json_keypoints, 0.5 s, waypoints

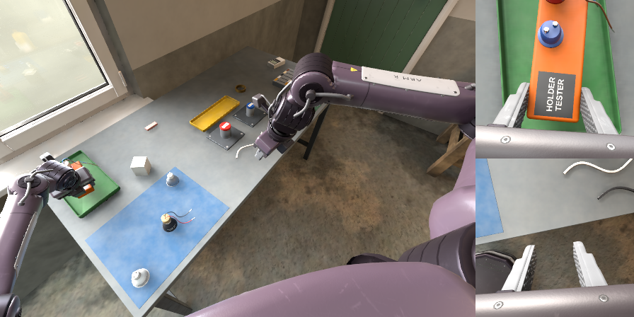R 487 -249 246, 34 5 -94, 40 -91 10, 42. L 696 351 60, 43 17 -89, 36 -93 0, 55. Base. Camera 128 -27 725, 58 -22 -78, -35 -94 0
{"right": {"points": [446.4, -254.8, 359.1, 474.3, -220.8, 243.3, 499.3, -277.2, 249.3]}, "left": {"points": [644.2, 330.7, 166.2, 709.6, 315.7, 59.9, 682.6, 386.2, 60.1]}, "base": [0.0, 0.0, 0.000]}

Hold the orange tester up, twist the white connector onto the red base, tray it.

{"right": {"points": [446.3, -254.9, 359.1, 474.3, -220.7, 243.3, 499.2, -277.1, 249.3]}, "left": {"points": [641.6, 327.3, 135.2, 706.2, 317.7, 29.4, 681.6, 378.6, 29.2]}, "base": [0.1, 0.0, 0.000]}
